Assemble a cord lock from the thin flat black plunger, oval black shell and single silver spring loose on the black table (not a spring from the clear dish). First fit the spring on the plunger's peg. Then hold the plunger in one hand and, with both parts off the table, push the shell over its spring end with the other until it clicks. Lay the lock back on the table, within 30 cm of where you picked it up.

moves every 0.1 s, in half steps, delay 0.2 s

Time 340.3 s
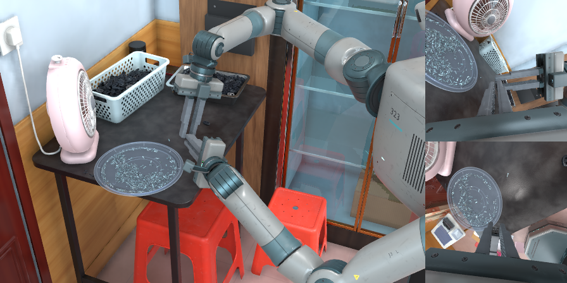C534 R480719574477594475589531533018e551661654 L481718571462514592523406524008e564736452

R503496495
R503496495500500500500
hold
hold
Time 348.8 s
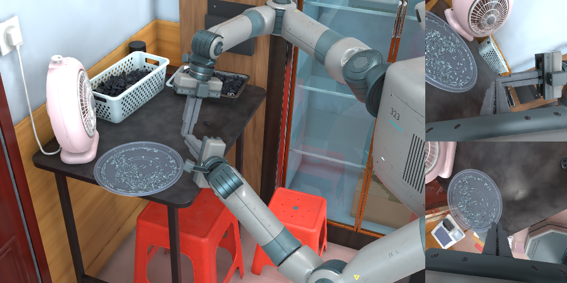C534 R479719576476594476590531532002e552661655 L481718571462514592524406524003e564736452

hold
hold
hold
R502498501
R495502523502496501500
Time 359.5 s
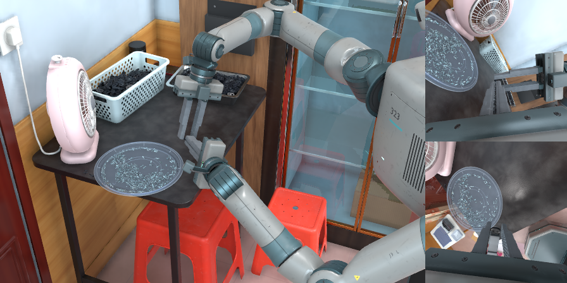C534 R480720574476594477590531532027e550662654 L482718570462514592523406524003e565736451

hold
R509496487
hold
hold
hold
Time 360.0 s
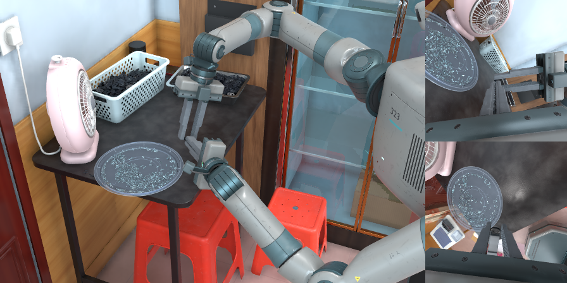C534 R480720573476594478590531532026e550662654 L482718569463514592523406524003e565736451

L499498509502498501509
hold
hold
hold
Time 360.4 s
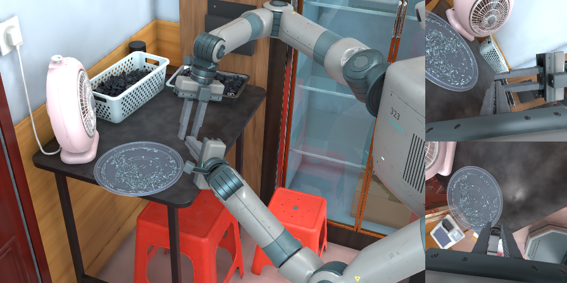C534 R480720573476594478590531532026e550662654 L482718569462514592523406524003e565736451

hold
R506498490
R506498494
R504498498
R504496500
R503496502
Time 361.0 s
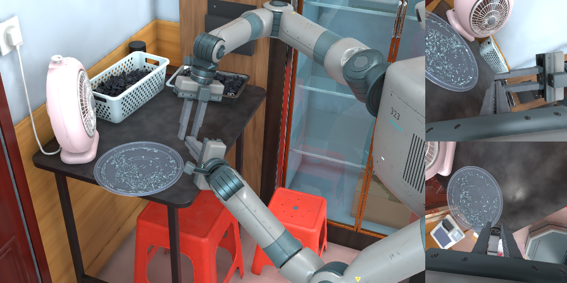C534 R480720573476594477590530532026e550662654 L482718570462514591523406524003e565736451

R502496504
hold
R502498501
R502498501
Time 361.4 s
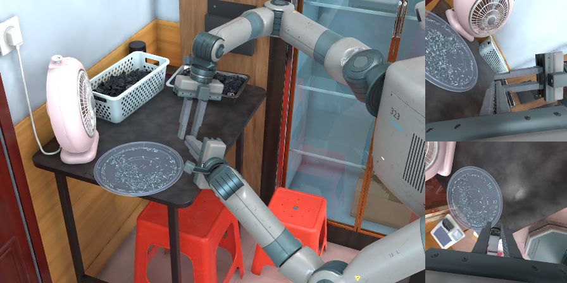C534 R480720574477594476590530532026e551662654 L482718570462513591523406524003e565736452

hold
hold
L503496499500500500490
hold
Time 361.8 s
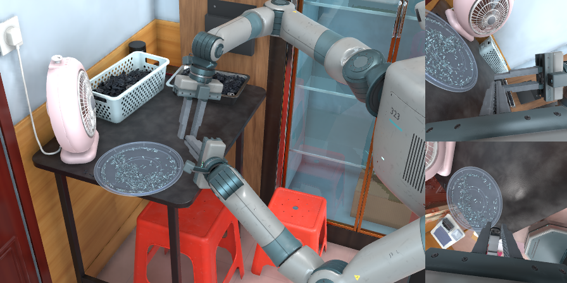C534 R480720574477594476590530532026e551661654 L481718571462514591523406524003e565736452

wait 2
R502498501
R501498503
R500498504
R500498504
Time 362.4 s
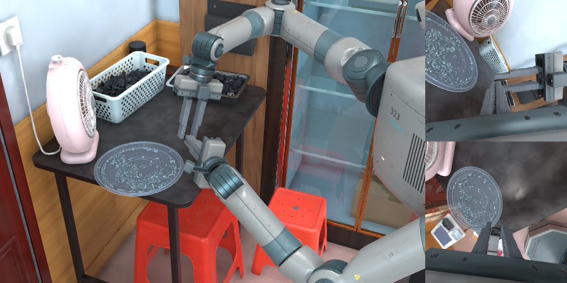C534 R480720574477594476590530532026e551661654 L481718571462514591523406524003e565736452

R500498504
hold
hold
R503498499
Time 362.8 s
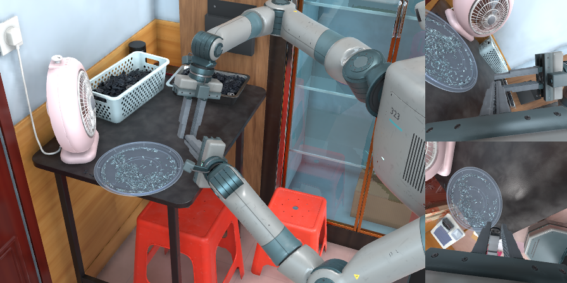C534 R479720575477594475590530533026e551661655 L481718571462514591523406524003e565736453

R505498496 L503498495499500502519
hold
hold
R502496497
R502498501 L505496496500500500518
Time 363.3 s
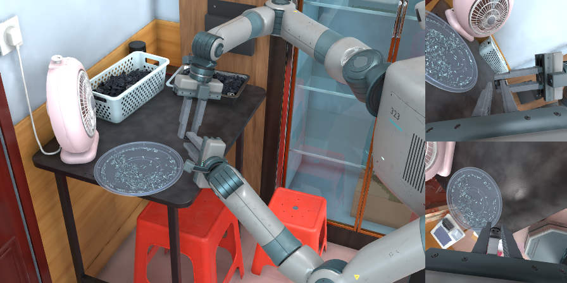C534 R480720574477594476590530532026e551661654 L481718571462514591524406524022e565736452

R496504521503500499500 L511492479
R494514546506500494500 L520486458
R502534578516500486500 L529472436
R514554597524500477500 L535458423
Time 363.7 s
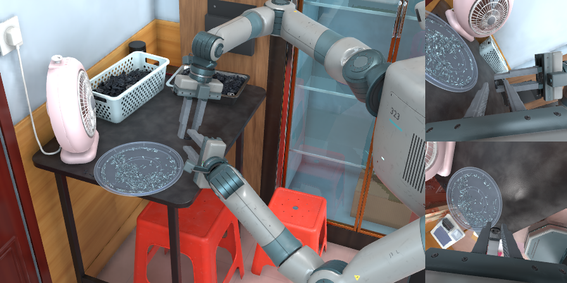C534 R479721577478595477590529533026e552661655 L483718568462514591524406524040e565736450

R526570604530500472500 L535448423
R528576597530500472500 L533446431
R525576576527500477500 L526450445
R520572553521500482500 L520458458
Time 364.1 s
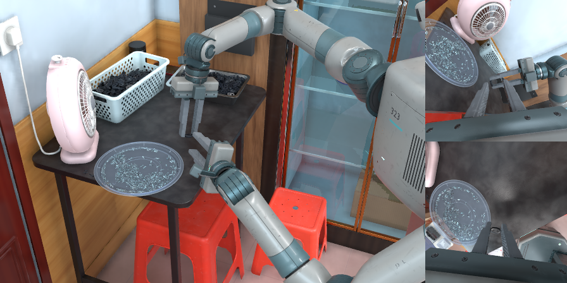C534 R482731594492599490593511536026e552661655 L488710555461514591523406525040e567738440

R512558529514500490500 L513472475
R507544514
R504526505
hold
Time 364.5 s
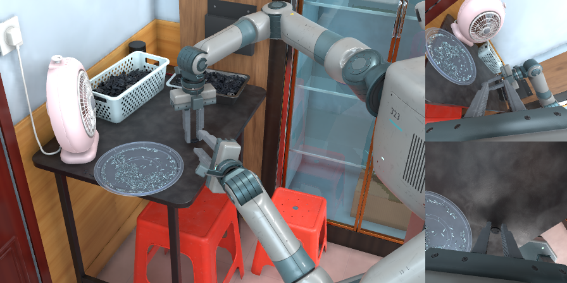C534 R484742601500600500593500536026e550664654 L490705550462514591524406525040e567738435

hold
hold
hold
hold
R503498499500500500519
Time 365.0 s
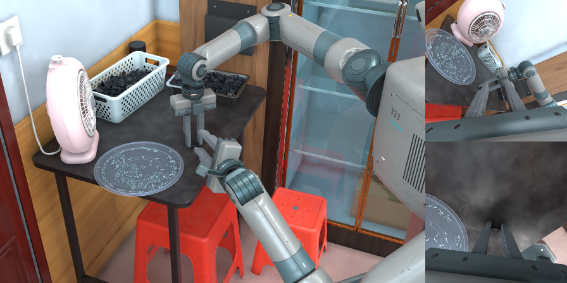C534 R484744601500600500593500536026e550665654 L490705550462514591524406524040e567737435

hold
R503498499
hold
R503486499
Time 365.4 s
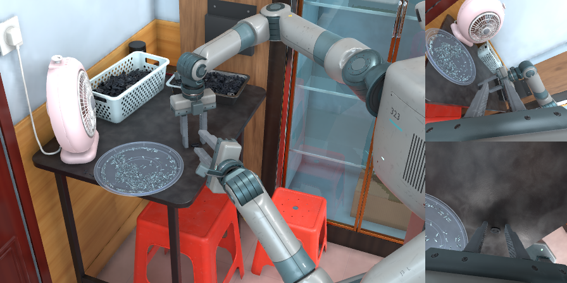C534 R484744601500600500593500536045e550665654 L490705550462514591524406524040e567738435

R504464498501500503500
R508436495504500512500
R514412493509500527500
R522402492514500537500e547456523
R524404492515500543500e551460521
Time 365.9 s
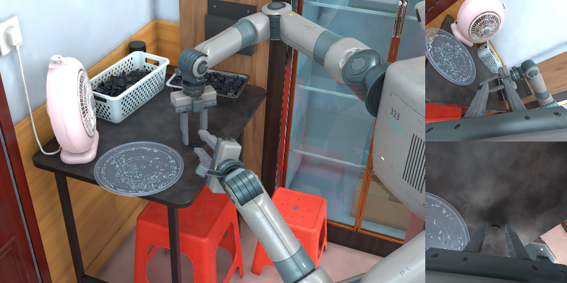C534 R485736600494600502593505537045e553661655 L490705550462514591524406524040e567738435

R524418492514500537500
R522434492511500531500
R516454494507500519500
hold
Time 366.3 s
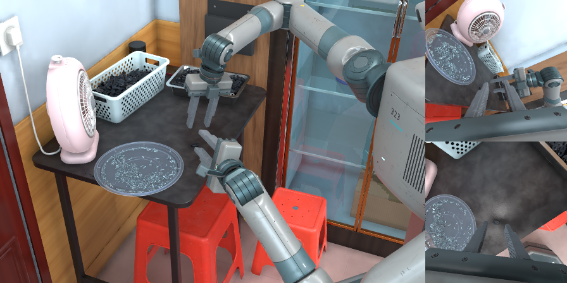C534 R488723599474596510590521538045e561655658 L490705550462514591524406524040e567738435

R506488499
hold
hold
hold
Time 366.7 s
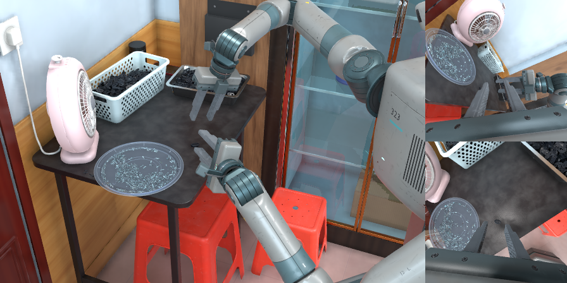C534 R490719599468594512589525538045e562654659 L490705550462514591524406524040e567738435

hold
hold
hold
hold
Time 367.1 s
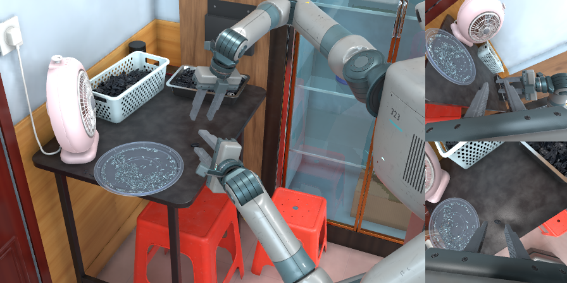C534 R490719599468594512589525538045e562654659 L490705550462514591524406524040e567738435

hold
hold
hold
hold
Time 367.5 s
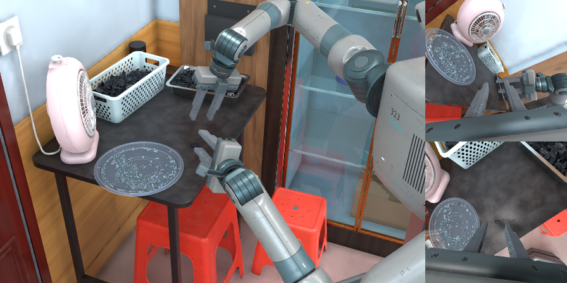C534 R490719599468594512589525538045e562654659 L490705550462514591524406524040e567738435

done
